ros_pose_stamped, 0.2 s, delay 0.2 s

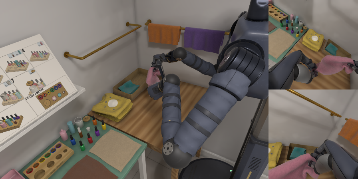R 526 -142 267, 41 9 -91, 79 -53 31, 0, tips 17 36 124, 21 51 126, 4 44 124, -13 47 122, -27 49 109. L 423 45 266, 14 -83 -54, -78 -43 45, 0, tips 15 -38 124, 22 -51 126, 6 -50 126, -13 -47 122, -27 -48 109. Base. Camera 95 819 858, 43 -70 -58, -88 -47 -8
right_pose: {position: {x: 0.5262, y: -0.1417, z: 0.2669}, orientation: {x: 0.849, y: 0.482, z: 0.208, w: 0.065}}
right_gripper: {position: 0.0000}
right_thumb: {thumb_x: 0.0172, thumb_y: 0.0356, thumb_z: 0.1238}
right_index: {index_x: 0.0214, index_y: 0.0509, index_z: 0.1258}
right_middle: {middle_x: 0.0039, middle_y: 0.0440, middle_z: 0.1240}
right_ring: {ring_x: -0.0128, ring_y: 0.0468, ring_z: 0.1219}
right_little: {little_x: -0.0274, little_y: 0.0487, little_z: 0.1092}
left_pose: {position: {x: 0.4232, y: 0.0450, z: 0.2658}, orientation: {x: 0.802, y: -0.357, z: 0.263, w: 0.399}}
left_gripper: {position: 0.0000}
left_thumb: {thumb_x: 0.0147, thumb_y: -0.0379, thumb_z: 0.1241}
left_index: {index_x: 0.0223, index_y: -0.0507, index_z: 0.1258}
left_middle: {middle_x: 0.0058, middle_y: -0.0504, middle_z: 0.1258}
left_ring: {ring_x: -0.0125, ring_y: -0.0472, ring_z: 0.1220}
left_little: {little_x: -0.0271, little_y: -0.0485, little_z: 0.1090}
base: {forward: 0.0000, left: 0.0000, turn_left: 0.000}

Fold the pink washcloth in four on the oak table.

right_pose: {position: {x: 0.5262, y: -0.1418, z: 0.2670}, orientation: {x: 0.849, y: 0.482, z: 0.207, w: 0.065}}
right_thumb: {thumb_x: 0.0212, thumb_y: 0.0755, thumb_z: 0.1019}
right_index: {index_x: 0.0178, index_y: 0.0247, index_z: 0.1126}
right_middle: {middle_x: 0.0055, middle_y: 0.0353, middle_z: 0.1185}
right_ring: {ring_x: -0.0128, ring_y: 0.0467, ring_z: 0.1219}
right_little: {little_x: -0.0270, little_y: 0.0490, little_z: 0.1091}
left_thumb: {thumb_x: 0.0207, thumb_y: -0.0793, thumb_z: 0.0999}
left_index: {index_x: 0.0175, index_y: -0.0249, index_z: 0.1118}
left_middle: {middle_x: 0.0049, middle_y: -0.0371, middle_z: 0.1179}
left_little: {little_x: -0.0275, little_y: -0.0493, little_z: 0.1090}
